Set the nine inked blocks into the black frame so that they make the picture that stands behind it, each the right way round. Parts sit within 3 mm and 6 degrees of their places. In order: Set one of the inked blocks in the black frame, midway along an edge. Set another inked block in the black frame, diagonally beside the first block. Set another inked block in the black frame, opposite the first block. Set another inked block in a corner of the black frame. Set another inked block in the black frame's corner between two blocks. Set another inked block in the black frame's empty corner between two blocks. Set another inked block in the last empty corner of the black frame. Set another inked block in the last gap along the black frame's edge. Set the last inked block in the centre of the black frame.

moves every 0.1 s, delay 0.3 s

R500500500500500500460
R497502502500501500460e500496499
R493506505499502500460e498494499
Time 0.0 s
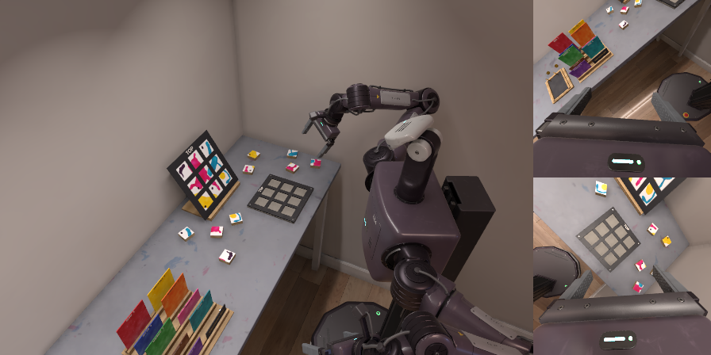C543 R533727536458590511458470585110e631687542 L525727347452573549587532537110e631704318

R484513510497505501500e489495505
R474521516496508501460
R466526521495510501473
R461529524495511502500
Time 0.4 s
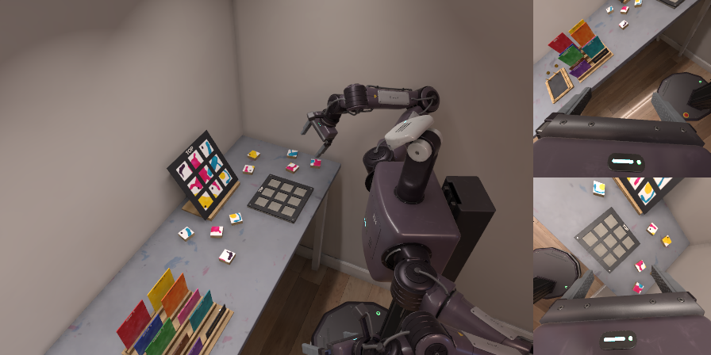C543 R530729538458590511460471587098e630686542 L525727346452573549587532537110e631704318

R460531524495512502500
R460531524495512502500 L501499500
R461531524495512502500
R461531524495512502500
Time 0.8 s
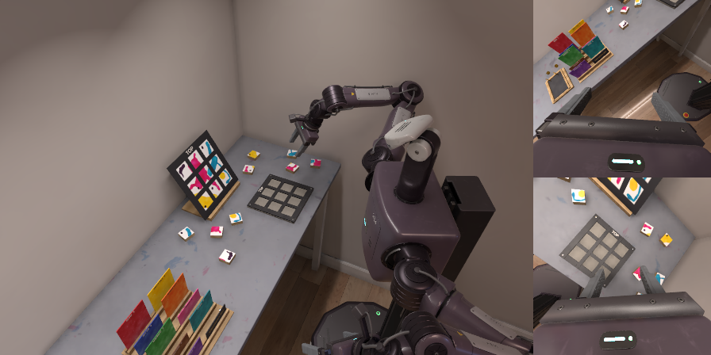C543 R515741547459590511474477594063e618685550 L525727347452573549587532537110e631703318

R460530524495512502500
R460530524495512502500
R461531524495512502500
R461532524495512502500
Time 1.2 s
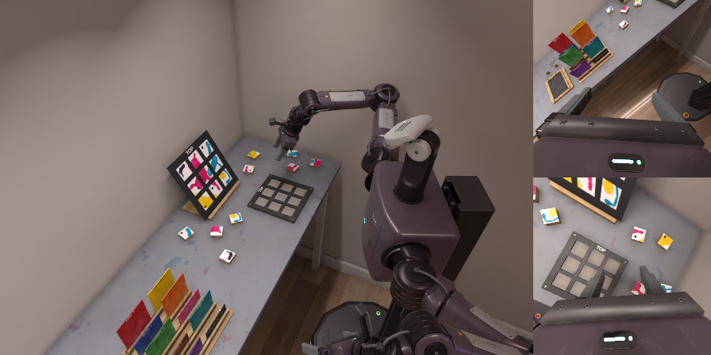C543 R497755558459591511492485599063e601692558 L525727347452573549587532537110e631703318

R462533523495512502500
R464535522495511501500
R469533518496510501500
R477528512497507501500
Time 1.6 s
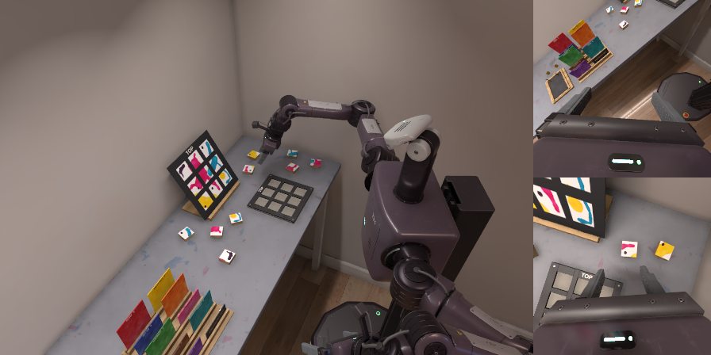C543 R480770569459591510511494599063e583711562 L525727347453573549587532537110e631704318

R487518507499504501500
R495509503500502501500
R499503500
hold
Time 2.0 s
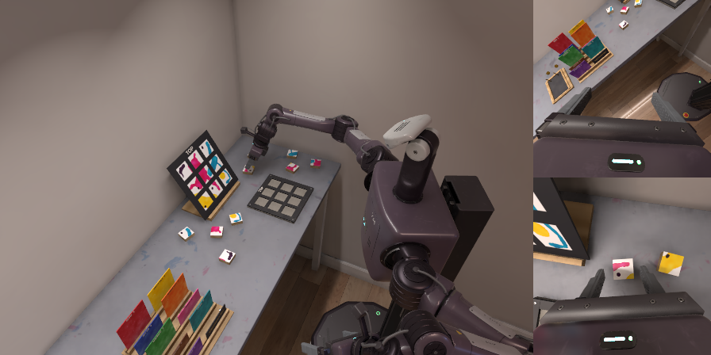C543 R468784576460591510523500597063e569726558 L525727347453573549587532537110e631704319

hold
hold
hold
hold
R502498499
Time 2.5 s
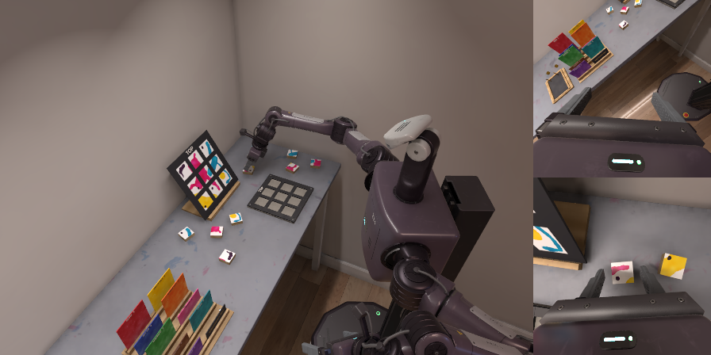C543 R467786576459591510524500597063e567728558 L525727347453573549587532537110e631704319

hold
R502498499
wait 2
R500508500
R500516500
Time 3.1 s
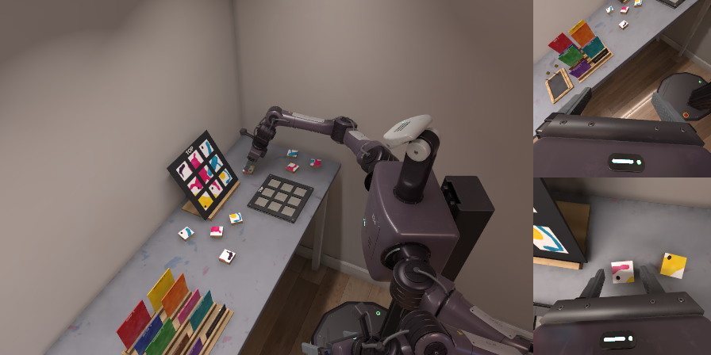C543 R467786576459591510524500597063e568728558 L525727347453573549587532537110e631704319

R500517500
R500513500
R501507499
hold
hold
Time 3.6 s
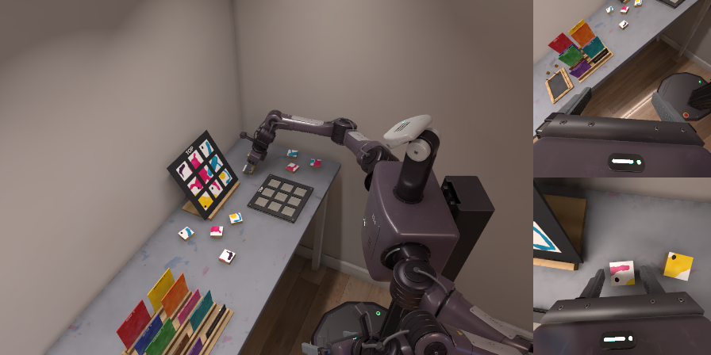C543 R467791577459591510524500597063e568729557 L525727347453573549587532537110e631704319

R501499499500500500460
R501499499500500500460
R501499500500500501460
hold
R501499499500500500500
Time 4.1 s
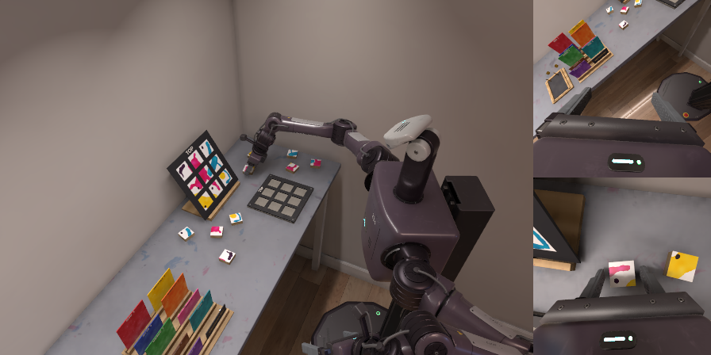C543 R467793576459591510524500597063e568730557 L525727347453573549587532537110e631704319

R501499499500500500460
R501499499500500500460
R501499500500500500490
R501498500500500500490
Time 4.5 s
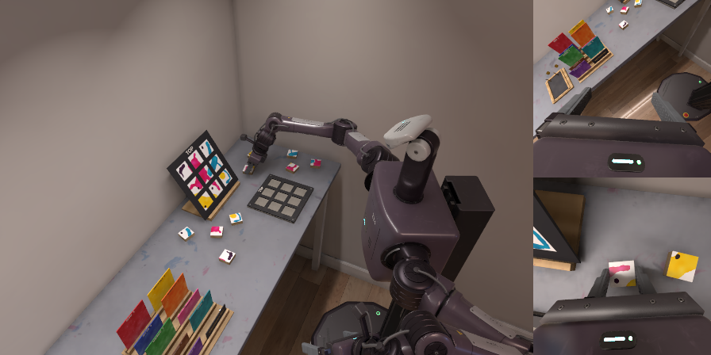C543 R467793576459591510524500597045e568730557 L525727347453573549587532537110e631704319

R502493498500501500490
R503486496500503500500
R508478490500508500500
R513473483500514500500
R520472474500517500500
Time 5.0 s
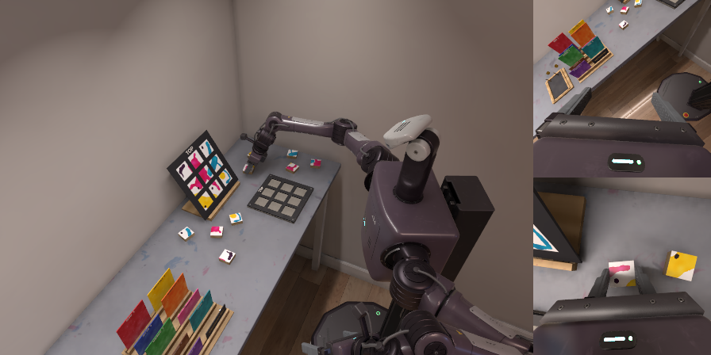C543 R467791576459591510525500597044e568729558 L525727347453573549587532537110e631704319

R524475468500518500500e507486504
R525483466500519500500e503484503
R524491466500518499500e498486502 L501500499
R519496474500513499500e495485501
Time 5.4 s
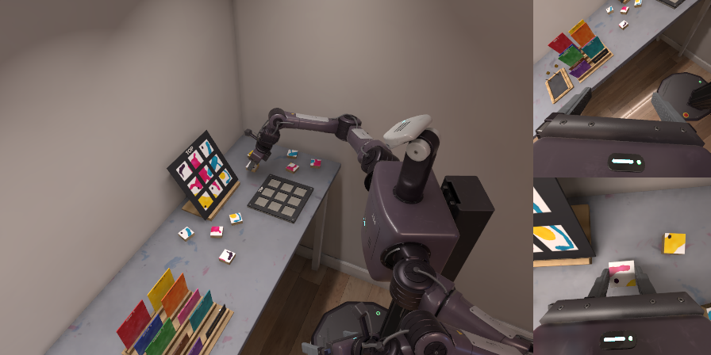C543 R473780567462590519545500589044e572725559 L525727347453573549587532537110e631704319

R512498483500509500500e496486501
R509499488499507500500e496486501
R510500489499506500500e496485501
R510499488500506500500e495486500
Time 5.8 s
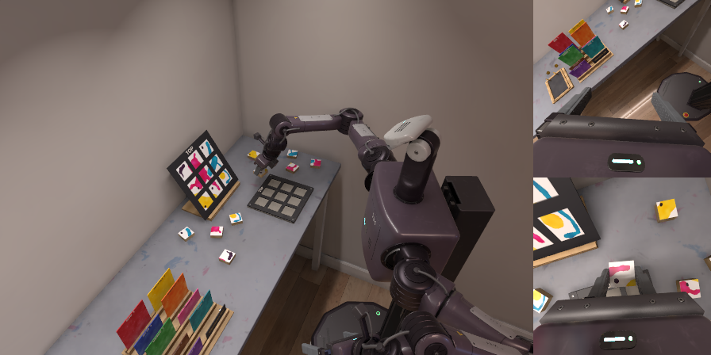C543 R482777555467590528564500577044e573718561 L525727346453573549587532537110e631704319

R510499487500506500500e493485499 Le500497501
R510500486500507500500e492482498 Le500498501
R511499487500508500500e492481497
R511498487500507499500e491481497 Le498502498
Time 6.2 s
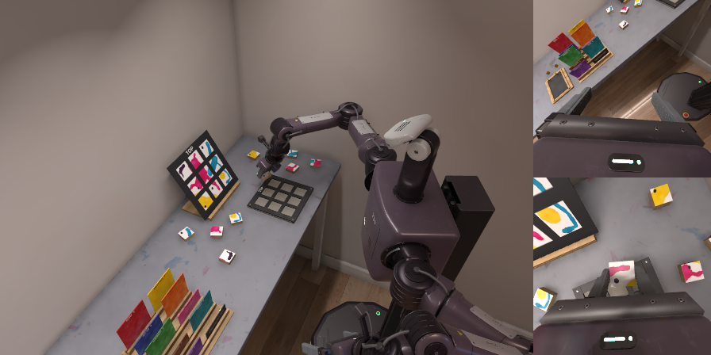C543 R486777549470590530571500570044e572712561 L525727347453573549587532537110e631703319

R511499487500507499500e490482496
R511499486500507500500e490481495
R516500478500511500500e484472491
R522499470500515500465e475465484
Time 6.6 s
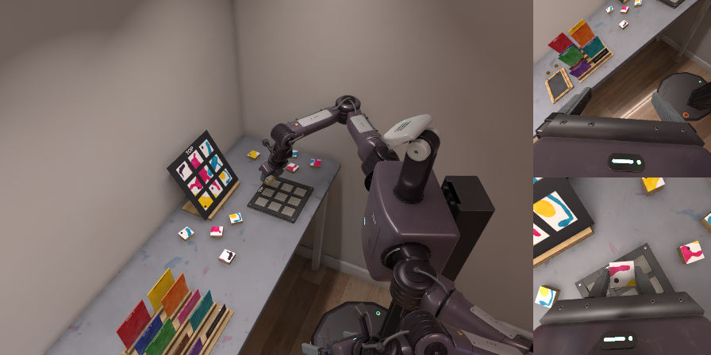C543 R490777544474591533579500562044e569704560 L525727347453573549587532537110e631703319

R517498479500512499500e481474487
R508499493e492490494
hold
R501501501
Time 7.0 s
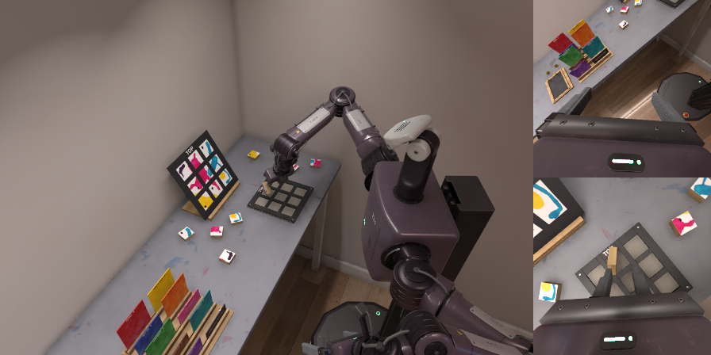C543 R497776533480590538588500547034e561692556 L525727347452573549587532537110e631704319

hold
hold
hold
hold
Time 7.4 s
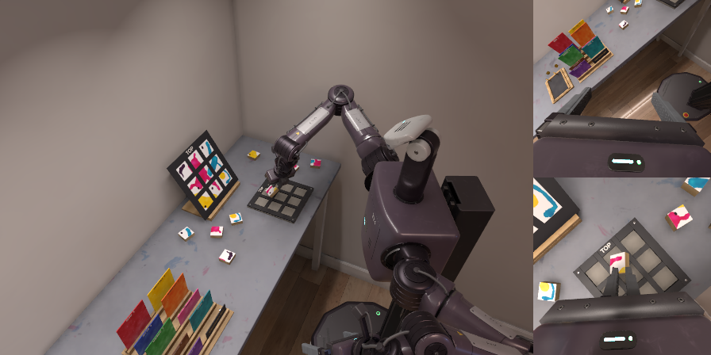C543 R498777533481591538589500545011e560690554 L525727347453573549587532537110e631704319

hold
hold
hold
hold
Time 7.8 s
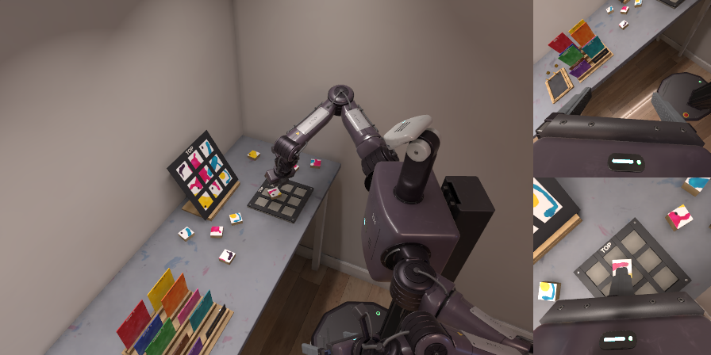C543 R498777533481591538589500545000e560690554 L525727346453573549587532537110e631704319

R500500502499501500540
R499502503499503500540
R499507504498504499540
R499511505498503499540
R499511504499502500540
R501509501499501500532
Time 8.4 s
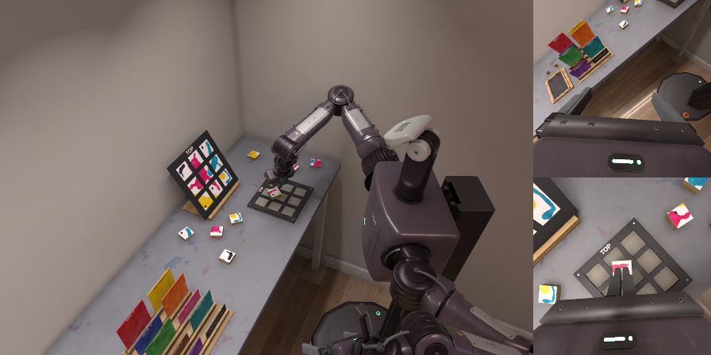C543 R497778534483591537591500542009e560690554 L525727346453573549587532537110e631704319

R501504500
hold
hold
hold
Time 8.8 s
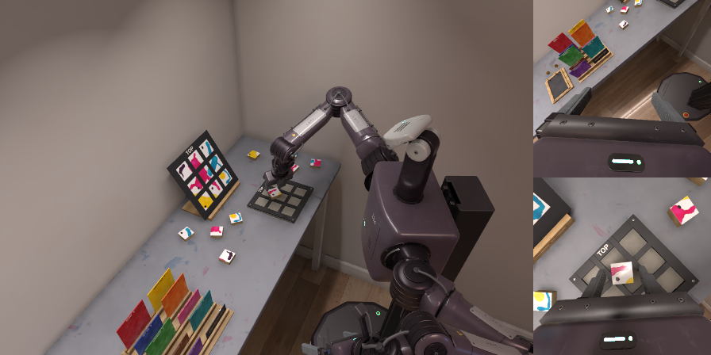C543 R497782535485592536592500540063e559692554 L525727347453573549587532537110e631704319

hold
R501500500
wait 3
R500508500500499500500
R500516499501498500500
R501517499
R501513499500500500460
